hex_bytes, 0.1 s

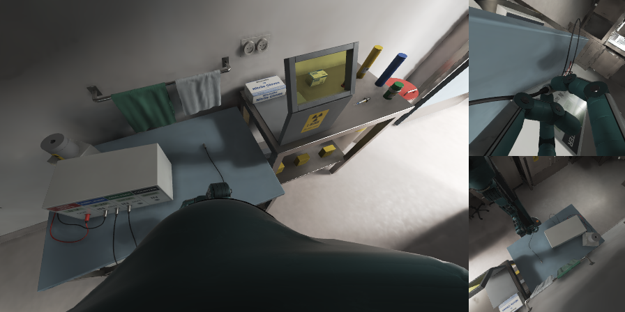R -209 748 157, -83 51 -22, -49 -86 -13, 21, tips 0 29 105, 13 8 150, -10 6 148. Base. Camera 822, 0 86 51, 100 0 0

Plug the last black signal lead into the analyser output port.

8468A98E98078527D1F57800800800800800800800800800800800800
